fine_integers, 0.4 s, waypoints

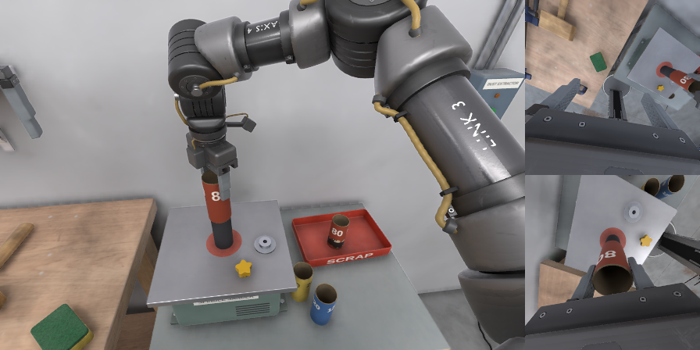R 570 -100 390, 1 0 -100, -94 -35 -1, 54. L 565 211 583, 0 0 -100, 0 -100 0, 110. Base. Camera 128 -32 755, 74 -30 -61, -37 -93 0
57042,-10000,38994,-25772,17878,-161,5406,56536,21141,58310,31415,4,39,11000,0,0,0

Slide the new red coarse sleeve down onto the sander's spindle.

57179,-10038,30964,-25806,17900,-79,5142,56763,21135,58199,31414,1,14,11000,-4,0,5
